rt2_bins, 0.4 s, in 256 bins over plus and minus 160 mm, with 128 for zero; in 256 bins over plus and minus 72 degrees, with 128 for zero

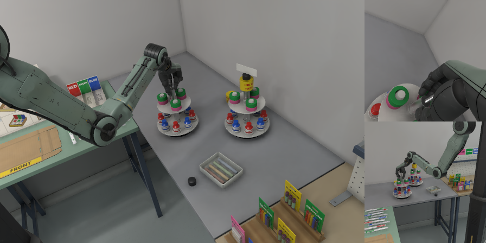R 710 19 217, 0 -1 -100, 96 26 0, 25, tips 19 34 149, 31 78 150, 8 79 150, -13 49 79. Base. Camera -158 -655 893, 63 47 -62, 50 -86 -14

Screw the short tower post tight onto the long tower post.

0 128 127 128 129 128 183 199 128 128 128 128 128 128 128 128 128 128 128 128 128 128 128
